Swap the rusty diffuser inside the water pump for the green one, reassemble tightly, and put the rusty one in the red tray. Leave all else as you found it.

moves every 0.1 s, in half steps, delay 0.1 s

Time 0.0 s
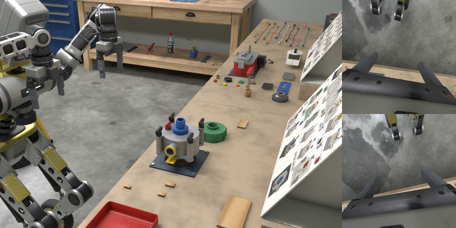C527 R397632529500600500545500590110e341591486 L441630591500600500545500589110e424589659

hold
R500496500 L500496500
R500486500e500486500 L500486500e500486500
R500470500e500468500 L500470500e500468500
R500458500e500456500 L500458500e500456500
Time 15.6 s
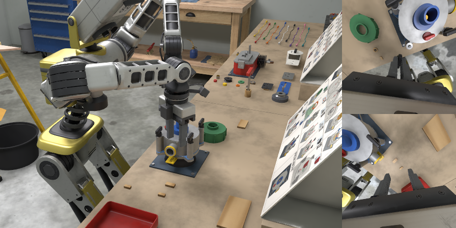C527 R503643483499600500558500419048e442580441 L501647552500600500415500447009e494552610

R551520598 L507604557500488500500e565570533
R541534578501500497500 L505606542500490500500e569584521
R523544545 L502598522e564588508
R510546515 L500582507e551580499
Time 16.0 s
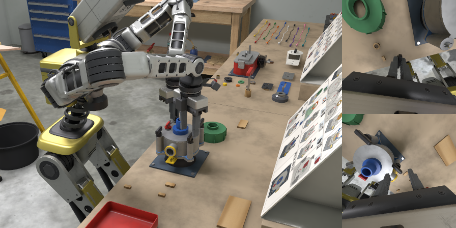C527 R513648502500600500558500419048e460577454 L502669563499600500420499440009e508567619

R500532500 L500564500e538568497
L500548500e527556498
L500528500e514532500
hold
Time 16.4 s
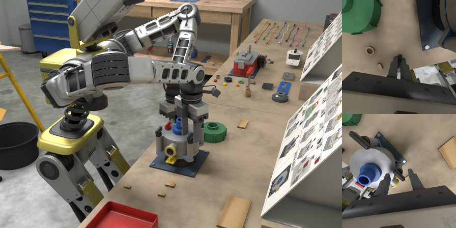C527 R514653503500600500558500419048e462579455 L502682563500600500420500440009e517582618

hold
hold
R491500466 L502502499500500500531
R488498435
R509498435 L500502500
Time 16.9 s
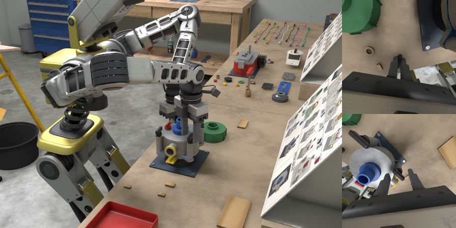C527 R513653500500600500559500419048e461579454 L502682563500600500420500440013e518583619

R538500460
R562500497498500501500
R565500528 L502496499
R535500553 L502472499e498502523
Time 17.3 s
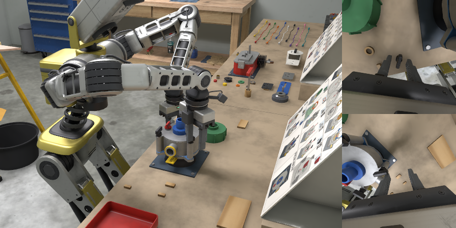C527 R519653492500600500559500419049e461582452 L502682563500600500420500440040e518583618

R500498561 L501444502500500500508e491494539
R460500539 L504426502500506500500
R439500508 L513422502500516500500
R440500469 L530428503500538500500
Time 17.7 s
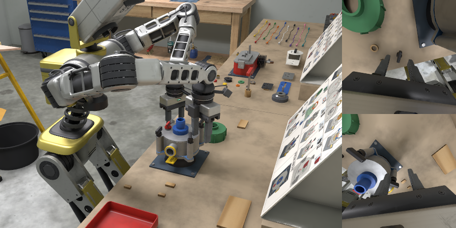C527 R520652502500600500559500419048e466581457 L503672564500600500419500441048e516581625

R461500444e453498459 L547438508500562500500
R503500444e474502476 L561446511500578500500
R540500461 L568452512500584500500
R561500495 L570456511502588499500
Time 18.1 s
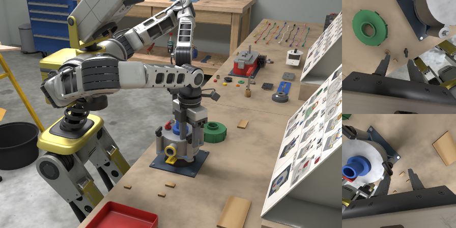C527 R513652493500600500559500419049e457580450 L512658565500600499403500478048e512579633

R563500529 L570456511502590499500
R537498555 L570454513500590500500e499506510
R500498561 L570454513500588500500e499504506
R460498539 L564456512500584500500e502504499
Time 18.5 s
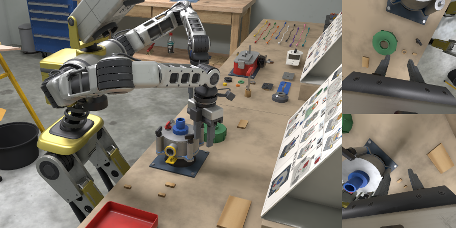C527 R524652497499600500559500419048e466582457 L527648568500600500409500541048e512582637

R438500506 L556464510502572499500
R442500468 L534478505501544497500
R462500443
R503500444 L500500500500504500500
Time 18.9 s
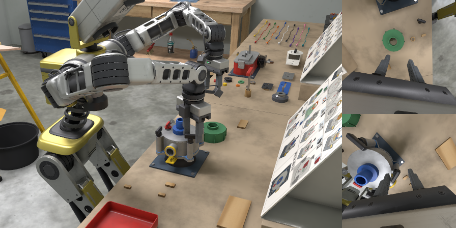C527 R514652499500600500558500419048e461580453 L538641570500600500439500579048e512583637

R540500461 L500500500
R561500495e536504527
R561500530e549498545
R537500555
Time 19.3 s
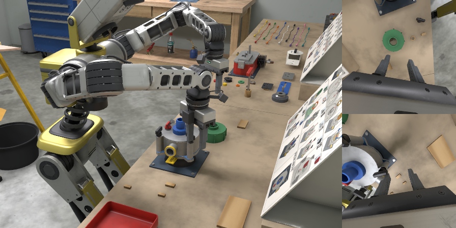C527 R519652492499600500559501419048e461582452 L538641570500600500440500580048e512583637

R500500561
R462498538
R438498506
R440498469
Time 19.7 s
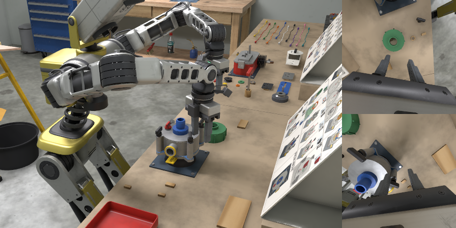C527 R520652502500600500559500419048e466580458 L538641570500600500440500580048e512583637

R461500444
R503500444501498502500
R540500461
R561500495
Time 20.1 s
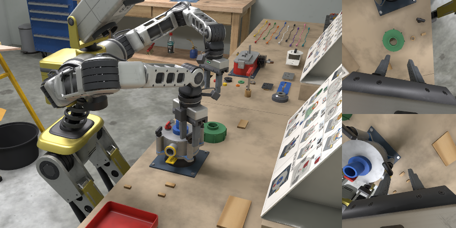C527 R513652493500600501559500419049e458581450 L538641570500600500440500580048e512583637

R563500529e550498547
R537500555
R499500559
R459498537
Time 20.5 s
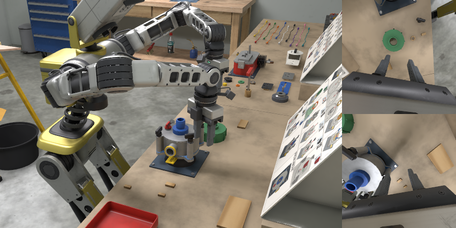C527 R524652497499600500559501419048e466581457 L538641570500600500440500580048e512582637

R438498506
R443498469
R460500452
R489502490
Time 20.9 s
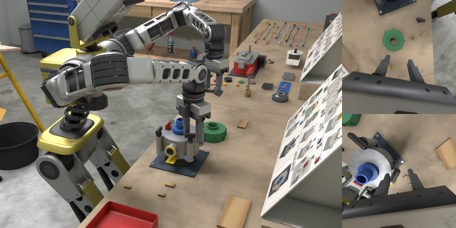C527 R514651499500600500559500419048e461579453 L538641570500600500440500580048e512583637

R509502541
R512500546
hold
R500500500
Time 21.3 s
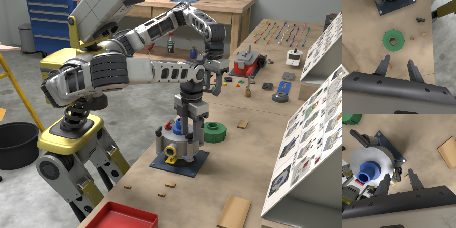C527 R513652502500600500559500419048e462579455 L538641570500600500440500580048e512583637

hold
R501500502500500500460
R502500499500500500460
R502500499500500500469
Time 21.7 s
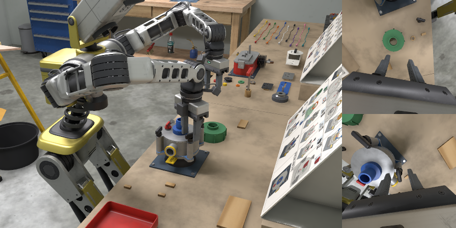C527 R514652503500600500559500419031e462579455 L538641570500600500440500580048e512583637

hold
R502500499500494500500
R502498499500462500500e500500500
R502498499499426498500
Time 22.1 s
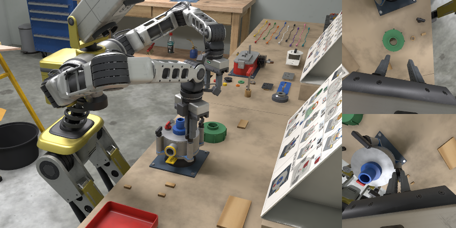C527 R514652503499600500560501420009e462579455 L538641570500600500440500580048e512583637

R502496499499408498500
R502494499500404500500
R502494499500404500500
R502492499502404499500e499510494
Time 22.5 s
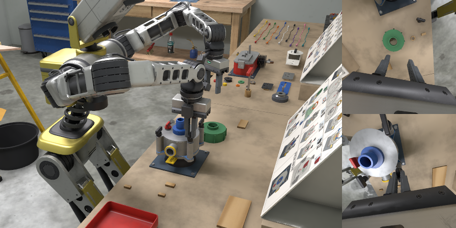C527 R514652503500600500595500469009e463582453 L538641570500600500440500580048e512583637

R500496500500406500500e500508496
R498498501500412500500
R498500501500444500500
R500500500500478500500
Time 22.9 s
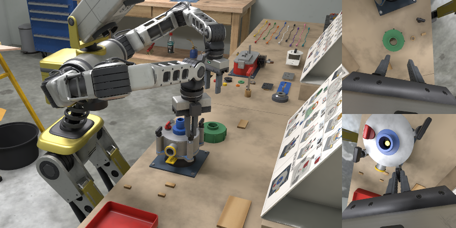C527 R514650503500600500593500536009e463585452 L538641570500600500440500580048e512583637

hold
hold
R497472492500514500500
R495448480500530500500 L499500494
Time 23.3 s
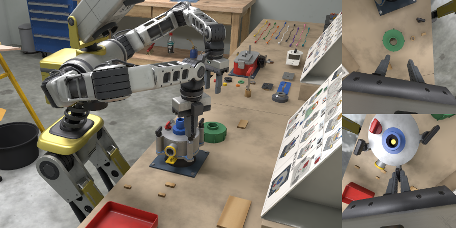C527 R514650503500600500589500545009e463585452 L538641570500600500440500580048e512583637

R488458458500558500500 L488502465
R484490440500584500500e458488474 L478504431
R482520429500598500500e455498469 L469506401
R480538430500600500500e457508468 L465506387
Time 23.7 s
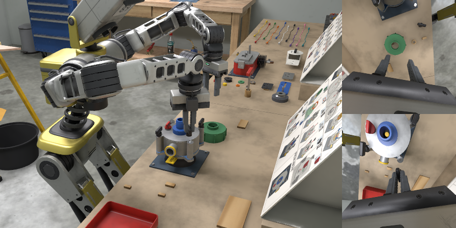C527 R512643494500600500600500506009e456582448 L536641562500600500440500580048e514582631

R480558430500602500500e461518468 L462508382
R480574430500600500500e464526468 L463510384
R482588433500594500500e473536472 L468522402
R483596442500584500500e481538477 L474536424
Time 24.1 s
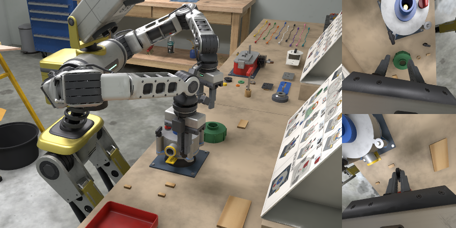C527 R507655479500600500577500437009e448585441 L528643538500600500440500580048e517580609

R489594464500554500500e493550481 L488546458
R496586486499522498500e508550490 L496548486
R501572497 L502530499
R500554500
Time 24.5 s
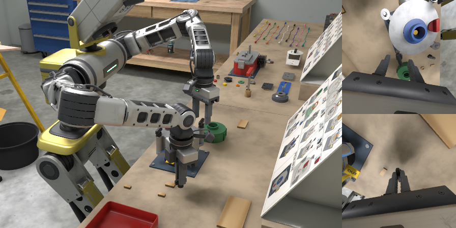C527 R505675471500600500545500411009e446595437 L524652528500600500440500580048e518584598

R498530501 L500500500
R500510500500500500500
hold
hold
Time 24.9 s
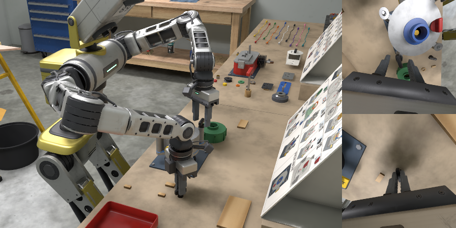C527 R505682471500600500545500411009e448598438 L524653528500600500440500580048e518585598

hold
R500502500500500500531
hold
hold
hold
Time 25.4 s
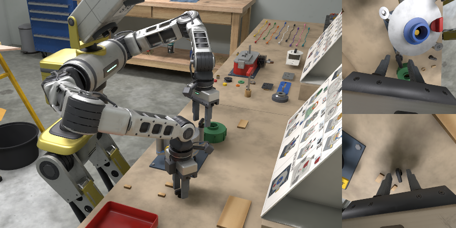C527 R505682471500600500545500411040e448598438 L525653528500600500440500580048e518585598

R501482502 L494500483
R501454502 L487500452
R497428499500500500508 L496500437
R489416497500498500500 L526500446
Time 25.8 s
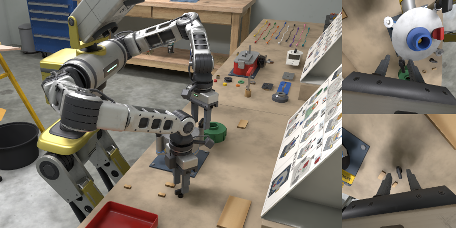C527 R505676471500600500545500411040e447597437 L523653521500600500440500580048e517585594

R474418500500494500500 L551498480
R456428501501492502500e450474488 L567498513
R440436502501490502500 L551500544
R433440502498488501500 L520500563
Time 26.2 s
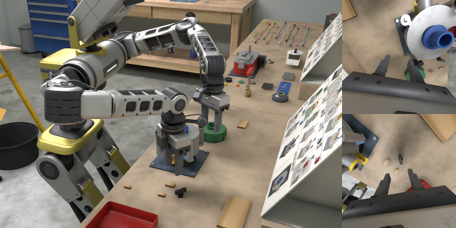C527 R498659471501600500549500413048e438591435 L533653519500600500440500580048e517588588

R430444501498488501500 L478500551
R427446500501488502500 L447498524e497476525
R430446501501488502500 L437500485
R434450501500490500500 L447500453
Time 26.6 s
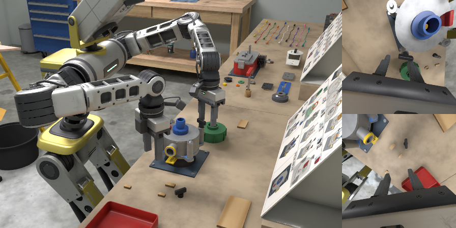C527 R483647471501600500557500418048e424591432 L528653527500600500440500580048e518586598

R452464499498492501500 L479500440
R477484498499496503500 L523500450
L552498477500502500500
L565498514
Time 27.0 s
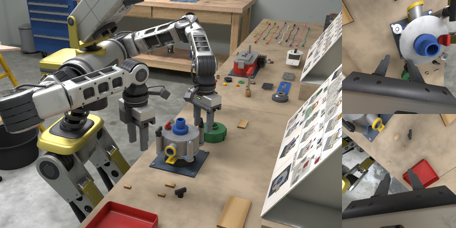C527 R475641471501600500560499420048e415593431 L526653517500600500441500580048e516586588

L549500545
L520500563
L480500550
L449500524
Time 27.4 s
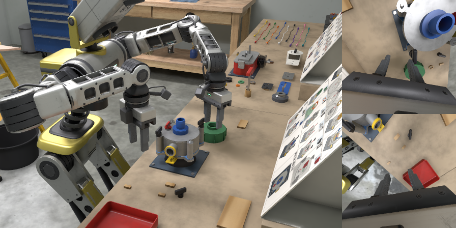C527 R475641471500600500560500420048e416593431 L534652525500600500441500581047e518588594

L438500487e490482492
L448498455
L479498440
L522500449
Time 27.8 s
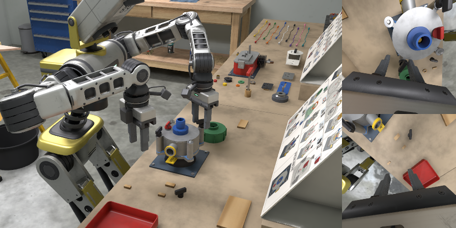C527 R475641471500600500560500420048e416594431 L523652521501600501441500581048e517585593

L551500476
L564500512
L549500545
L522500562499502498500
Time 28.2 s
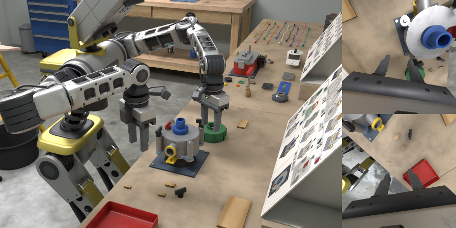C527 R475641471500600500560500420048e416593431 L533652519500600501441499581048e516588587

L481500549
L447500524
L436500488
L448498455e487490456
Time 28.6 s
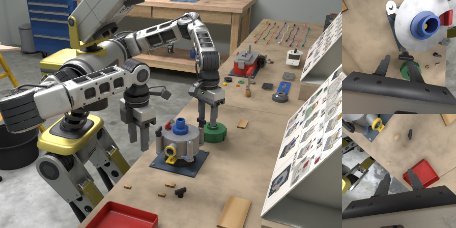C527 R475641471500600500560500420048e416593431 L528652527501600500442501581048e518586597

L480498442
L520500450
L549500477
L565500514
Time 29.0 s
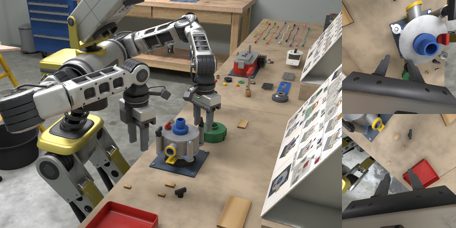C527 R475641471500600500560500420048e416593431 L526652517500600501442500581048e516586588

L551500544
L522500562
L481498549500502500500
L449498524
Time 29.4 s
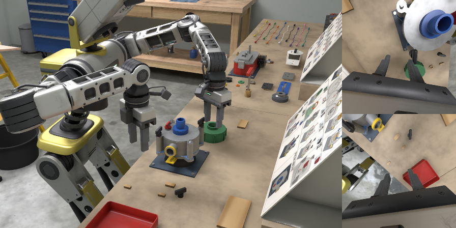C527 R475641471500600500560500420048e416593431 L534652525500600500442500581047e518587594

L438500487
L446500456e487490456
L470500467
L501500521
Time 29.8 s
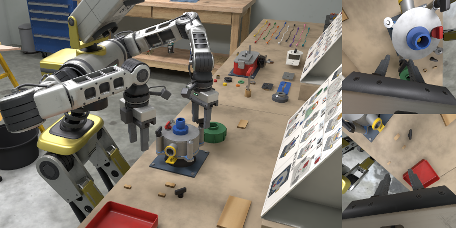C527 R475641471500600500560500420048e416593431 L523652522500600500443500582048e517585594

L516500549
L511500533
hold
hold
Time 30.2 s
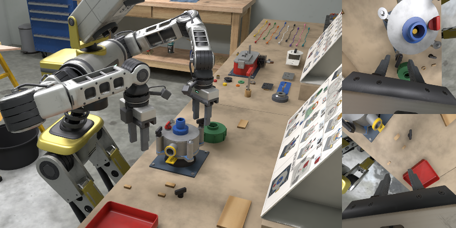C527 R475641471500600500560500420048e416593431 L524652528500600500442500582048e518584599

hold
L500500500500500500460
L502500499500500500460
L502500499500500500470
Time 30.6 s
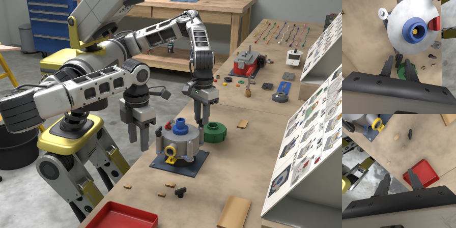C527 R475641471500600500560500420048e416593431 L524652528500600500442500582015e518584599

hold
hold
hold
L502500499500480500500
L502498499500442500500
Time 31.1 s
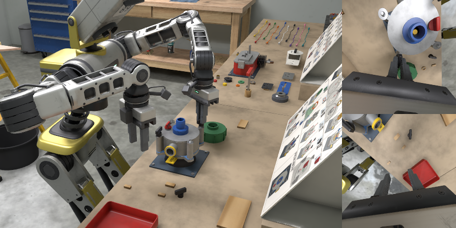C527 R475641471500600500560500420048e416593431 L524652528500600500441500581009e518584599

L502496499500414500500
L502496499500406500500e490476495
L502494499500404500500
L502494499500404500500
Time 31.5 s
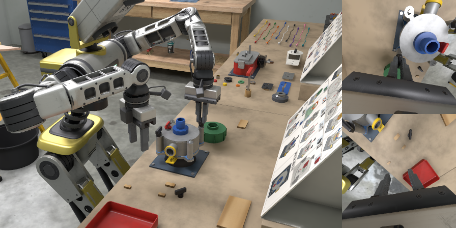C527 R475641471500600500560500420048e416593431 L524652528500600500406500534009e517581598

L500494500500404500500
L500496500500406500500
L498498501500426500500e486478492
L500498500500462500500
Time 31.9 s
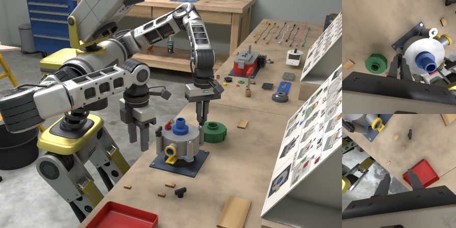C527 R475641471500600500560500420048e416593431 L525651528500600500406500466009e514577597

hold
L500500500
hold
R505500520 L501486502
R516502552e542464511 L507460503500502500500
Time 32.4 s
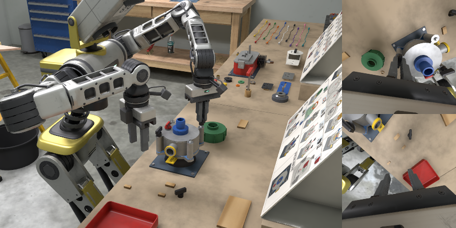C527 R475641471500600500560500420048e416593431 L525651528500600500410500457009e513575596

R527504585e570444522 L532458513500504500500
R533506606e592436535 L565482528500508500500
R538506618e605438548 L587518538500510500500
R539506619e610446563 L590546538500510500500
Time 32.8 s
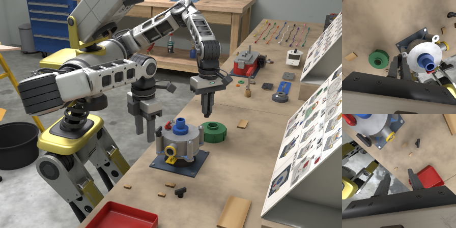C527 R480642487500600499560499420048e430583436 L531644530500600500408500460009e513575599

R534516611e601462564 L583566535502510499500
R528530591e585480558 L579572533502510499500
R519542561e563498541 L570580529499510498500
R511548529e537512517 L557588523499508498500
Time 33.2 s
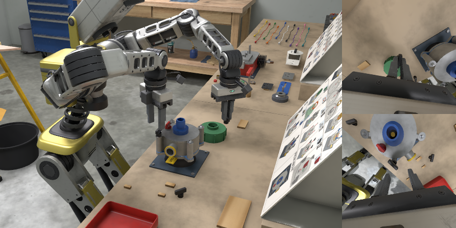C527 R487645510500600499560499420048e452574450 L549656538499600501406499467009e518585601

R503538508e517514501 L537588514
R500518500e503504498 L518576506
R500504500502500499500 L504564502
L498552501
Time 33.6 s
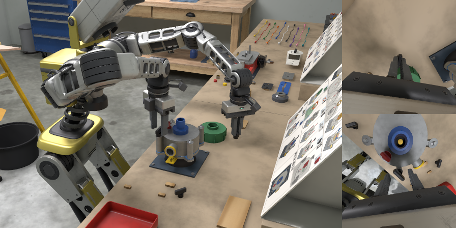C527 R488653513500600500560500420048e457576452 L558674542500600500404500471009e522596600

L499536498
hold
L500504500
hold
